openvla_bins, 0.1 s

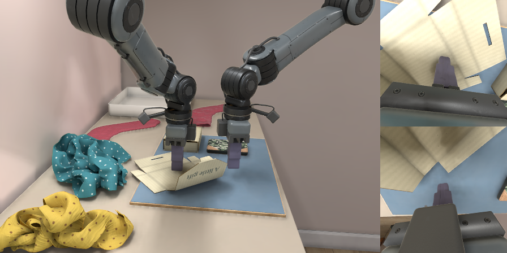R 110 94 905, -3 95 32, -7 -32 94, 0. L -34 103 937, -3 95 31, 10 -31 94, 0. Base. Camera 422, 3 -95 -32

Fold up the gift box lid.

122 127 139 128 128 128 0 126 127 119 128 128 128 3 128 128 128
